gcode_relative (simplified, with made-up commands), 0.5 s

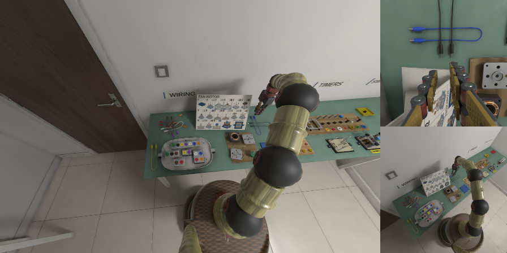R 676 -351 180, 1 0 -100, -100 -6 -1, 20. Base. Camera 51 185 932, 55 -1 -83, -3 -100 0

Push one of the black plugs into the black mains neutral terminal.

G91 G1 X-13.1 Y-21.5 Z-79.3
